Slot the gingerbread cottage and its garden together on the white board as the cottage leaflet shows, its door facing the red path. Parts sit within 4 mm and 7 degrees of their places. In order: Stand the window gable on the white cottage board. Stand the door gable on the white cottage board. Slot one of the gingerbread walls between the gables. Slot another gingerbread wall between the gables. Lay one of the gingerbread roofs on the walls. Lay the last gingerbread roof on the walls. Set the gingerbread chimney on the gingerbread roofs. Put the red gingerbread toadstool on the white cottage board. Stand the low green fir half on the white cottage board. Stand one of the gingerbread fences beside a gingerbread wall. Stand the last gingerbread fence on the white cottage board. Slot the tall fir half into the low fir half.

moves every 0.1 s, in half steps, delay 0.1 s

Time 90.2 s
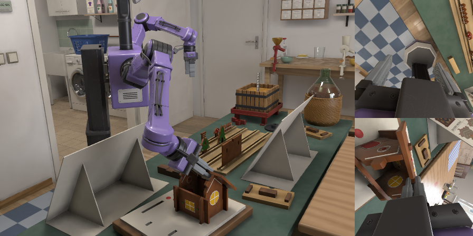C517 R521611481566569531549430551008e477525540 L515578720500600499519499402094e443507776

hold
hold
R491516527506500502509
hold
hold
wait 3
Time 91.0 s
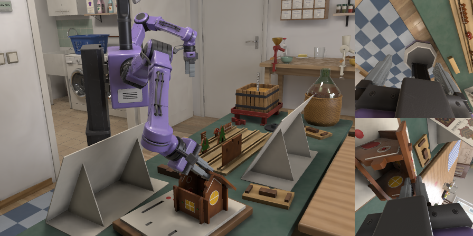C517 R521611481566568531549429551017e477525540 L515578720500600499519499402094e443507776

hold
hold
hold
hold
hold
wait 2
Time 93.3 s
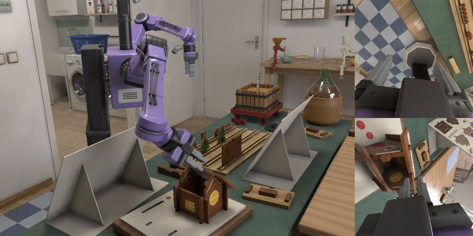C517 R515602480561572535546433558017e473521541 L515578720500600499519499402094e443507776

R521490623494458517500
R533496633493456517500
R536500634491456516500
R537498632491456516500
R538496630489456515500
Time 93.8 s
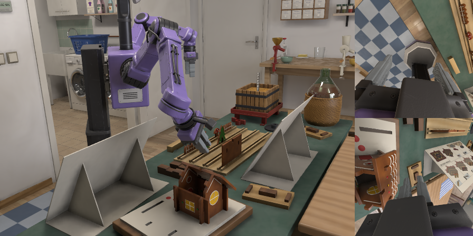C517 R521598502540581543533444576017e482508554 L515578720500600499519499402094e443507776

R540494629487456513500e567508553
R541496627486456512500
R541496625486456510500
R541494625484456510500
R543492621483456507500
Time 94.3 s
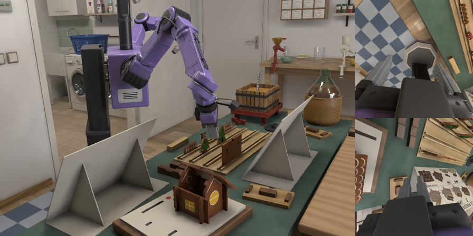C517 R531596527519589542511456589017e492499576 L515578720500600499519499402094e443507776

R543490619484456505500e549522562
R546488618482456505500
R546490618482456503500
R548488617482456503500
R546488616483456501500
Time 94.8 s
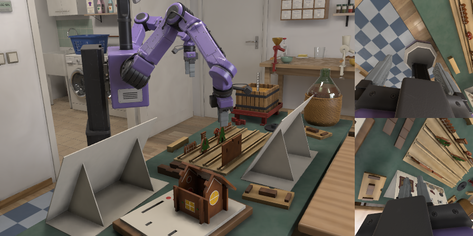C517 R541594552503595532482469593017e496496600 L515578720500600499519499402094e443507776

R547490614482456498500
R546496612482456496500e534536545
R544504605482458496500e538542540
R539520593482458496500
R533538580483458494500e544542506
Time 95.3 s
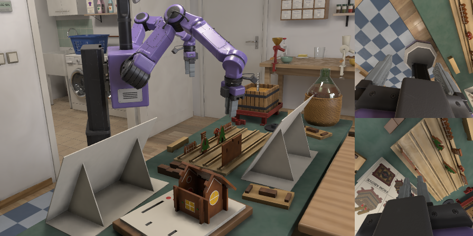C517 R551594574496598517452483586017e494498621 L515578720500600499519499402094e443507776

R526560563483458493500e550542487
R520578549484458491500e555540467
R512590533486462491500e564542458
R508590521488468492500e569548455
R503578511492474493500e568550459
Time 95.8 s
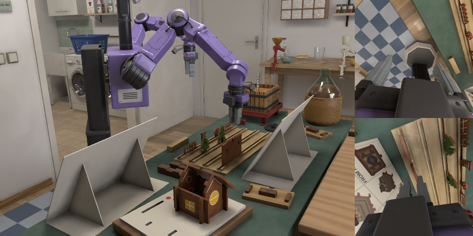C517 R557609585497600504428495569017e495502628 L515578720500600499519499402094e443507776

R500560506494482494500
R496534505497490495500
hold
hold
hold
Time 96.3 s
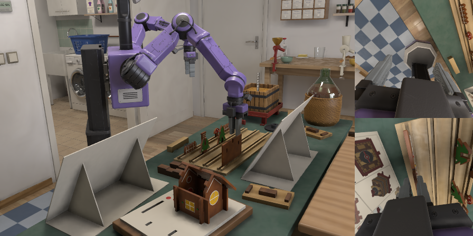C517 R557619585500600500421500561017e499506628 L515578720500600499519499402094e443507776

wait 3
R497498510
hold
R499498510
hold
hold
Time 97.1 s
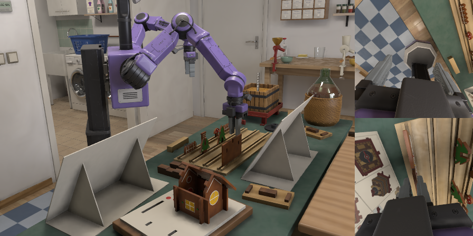C517 R557618585500600500421500561017e499506628 L515578720500600499519499402094e443507776

hold
R497500510500500500493
hold
hold
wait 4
R498498508502498501503
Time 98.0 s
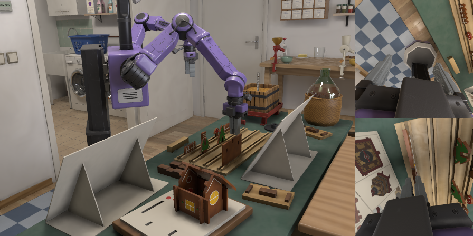C517 R557619585500600499421500562010e499506628 L515578720500600499519499402094e443507776

R498498508502498501503
R498498508501500498495
R498500508501500498500
hold
hold
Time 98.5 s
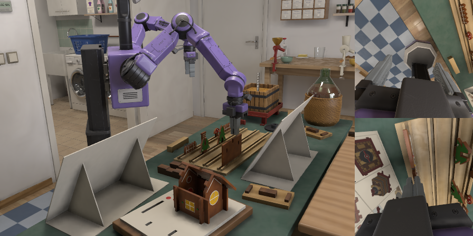C517 R557618585500600500421500561005e499506628 L515578720500600499519499402094e443507776

hold
R498500508500500500512
hold
hold
R498498508
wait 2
R495518509502498501500
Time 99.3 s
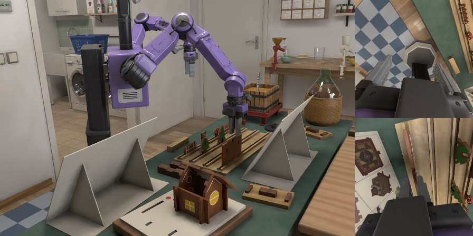C517 R557618585500600499421501561017e499506628 L515578720500600499519499402094e443507776

R494536511
R494548511
R497544510
R498530508
hold
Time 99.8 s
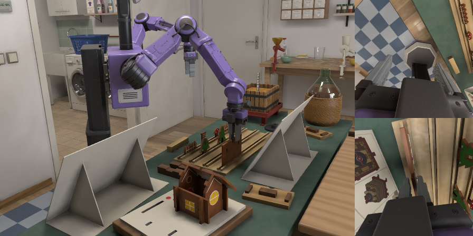C517 R557626586499600500421500561017e503509627 L515578720500600499519499402094e443507776

hold
hold
hold
R498500508500500500491
hold
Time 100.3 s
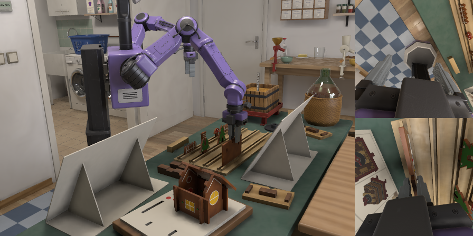C517 R557627586500600500421500561015e503510626 L515578720500600499519499402094e443507776

hold
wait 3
R497482510
R498466508
R496444507502496501500
R493432502504492501500
